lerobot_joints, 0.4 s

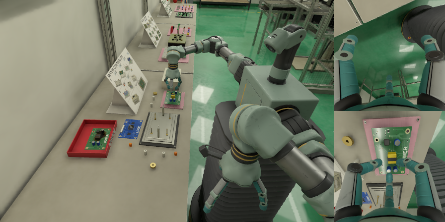R joints 107 83 -111 107 -121 102 34, 383 -492 91, 0 0 -100, -74 67 0, 38, tips 0 -27 146, 23 13 146, -24 14 147. L joints 148 77 -113 121 -119 147 -101, 298 395 311, 0 0 -100, 0 -100 0, 142, tips 0 82 147, 71 -41 147, -71 -41 147. Torso joints 358. Base. Camera 492 703 823, -5 -79 -61, -100 5 1
{"right_j1.pos": 106.8, "right_j2.pos": 82.8, "right_j3.pos": -111.3, "right_j4.pos": 106.7, "right_j5.pos": -121.1, "right_j6.pos": 102.3, "right_j7.pos": 33.6, "right_grip.pos": 27, "right_thumb_x.pos": 0.0, "right_thumb_y.pos": -27.2, "right_thumb_z.pos": 146.3, "right_index_x.pos": 23.3, "right_index_y.pos": 13.1, "right_index_z.pos": 146.2, "right_middle_x.pos": -23.5, "right_middle_y.pos": 13.6, "right_middle_z.pos": 146.8, "left_j1.pos": 148.4, "left_j2.pos": 76.8, "left_j3.pos": -112.6, "left_j4.pos": 121.5, "left_j5.pos": -119.4, "left_j6.pos": 146.8, "left_j7.pos": -101.1, "left_grip.pos": 100, "left_thumb_x.pos": 0.0, "left_thumb_y.pos": 82.0, "left_thumb_z.pos": 146.6, "left_index_x.pos": 71.1, "left_index_y.pos": -41.0, "left_index_z.pos": 146.5, "left_middle_x.pos": -71.1, "left_middle_y.pos": -41.1, "left_middle_z.pos": 146.5, "t1.pos": 357.6, "forward.pos": 0.0, "left.pos": 0.0, "turn_left.pos": 0.0}

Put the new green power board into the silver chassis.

{"right_j1.pos": 106.1, "right_j2.pos": 83.7, "right_j3.pos": -111.5, "right_j4.pos": 108.3, "right_j5.pos": -121.3, "right_j6.pos": 101.3, "right_j7.pos": 33.1, "right_grip.pos": 27, "right_thumb_x.pos": 0.0, "right_thumb_y.pos": -26.7, "right_thumb_z.pos": 146.3, "right_index_x.pos": 22.6, "right_index_y.pos": 12.8, "right_index_z.pos": 146.1, "right_middle_x.pos": -23.4, "right_middle_y.pos": 13.6, "right_middle_z.pos": 146.8, "left_j1.pos": 148.3, "left_j2.pos": 76.7, "left_j3.pos": -112.7, "left_j4.pos": 121.4, "left_j5.pos": -119.3, "left_j6.pos": 146.7, "left_j7.pos": -101.1, "left_grip.pos": 100, "left_thumb_x.pos": 0.0, "left_thumb_y.pos": 82.0, "left_thumb_z.pos": 146.6, "left_index_x.pos": 71.1, "left_index_y.pos": -41.0, "left_index_z.pos": 146.5, "left_middle_x.pos": -71.1, "left_middle_y.pos": -41.1, "left_middle_z.pos": 146.5, "t1.pos": 357.6, "forward.pos": 0.0, "left.pos": 0.0, "turn_left.pos": 0.0}
